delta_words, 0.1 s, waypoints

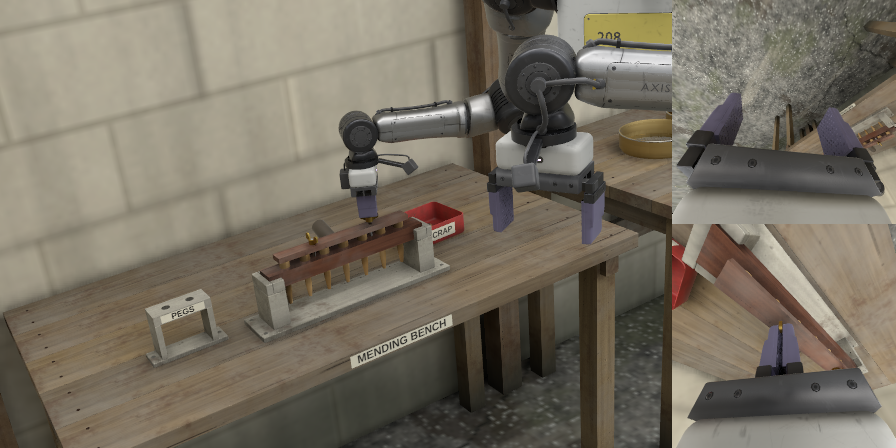R -18 681 1640, 1 100 0, -7 0 -100, 3. L 191 410 889, 0 100 0, -83 0 56, 94. Base. Camera 862, -5 39 92, 99 13 0

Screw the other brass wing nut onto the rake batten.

R down 4 cw 1 close 3 L down 1 B500500500
